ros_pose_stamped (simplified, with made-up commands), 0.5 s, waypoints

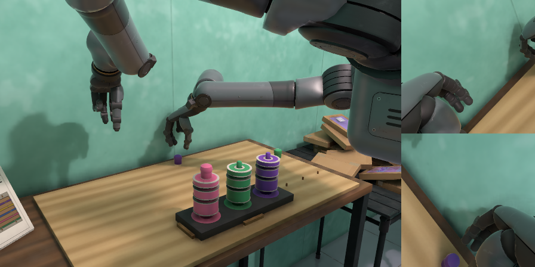R 748 -71 82, 0 0 -100, 97 23 0, 38, tips 17 20 124, 26 74 125, 6 74 125, -13 40 66. L 694 175 211, 0 0 -100, -96 26 0, 60, tips 17 -9 123, 27 -85 124, 6 -85 125, -13 -40 66. Camera -78 561 447, 72 -63 -31, -66 -75 0
right_pose: {position: {x: 0.7476, y: -0.0711, z: 0.0822}, orientation: {x: 0.621, y: 0.783, z: -0.001, w: 0.001}}
right_gripper: {position: 0.0375}
right_thumb: {thumb_x: 0.0170, thumb_y: 0.0195, thumb_z: 0.1239}
right_index: {index_x: 0.0260, index_y: 0.0736, index_z: 0.1246}
right_middle: {middle_x: 0.0056, middle_y: 0.0735, middle_z: 0.1246}
right_ring: {ring_x: -0.0131, ring_y: 0.0398, ring_z: 0.0662}
left_pose: {position: {x: 0.6942, y: 0.1749, z: 0.2112}, orientation: {x: -0.607, y: 0.795, z: 0.002, w: 0.001}}
left_gripper: {position: 0.0597}
left_thumb: {thumb_x: 0.0167, thumb_y: -0.0087, thumb_z: 0.1234}
left_index: {index_x: 0.0271, index_y: -0.0850, index_z: 0.1244}
left_middle: {middle_x: 0.0056, middle_y: -0.0848, middle_z: 0.1246}
left_ring: {ring_x: -0.0131, ring_y: -0.0405, ring_z: 0.0664}

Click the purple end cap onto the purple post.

right_pose: {position: {x: 0.7502, y: -0.0660, z: 0.0466}, orientation: {x: 0.621, y: 0.784, z: 0.000, w: 0.003}}
right_gripper: {position: 0.0250}
right_thumb: {thumb_x: 0.0171, thumb_y: 0.0269, thumb_z: 0.1239}
right_index: {index_x: 0.0258, index_y: 0.0673, index_z: 0.1246}
right_middle: {middle_x: 0.0056, middle_y: 0.0670, middle_z: 0.1246}
right_ring: {ring_x: -0.0133, ring_y: 0.0400, ring_z: 0.0655}
left_pose: {position: {x: 0.6946, y: 0.1748, z: 0.2108}, orientation: {x: -0.607, y: 0.795, z: 0.002, w: 0.001}}
left_gripper: {position: 0.0599}
left_thumb: {thumb_x: 0.0169, thumb_y: -0.0087, thumb_z: 0.1235}
left_index: {index_x: 0.0270, index_y: -0.0854, index_z: 0.1243}
left_middle: {middle_x: 0.0056, middle_y: -0.0850, middle_z: 0.1246}
left_ring: {ring_x: -0.0131, ring_y: -0.0404, ring_z: 0.0657}
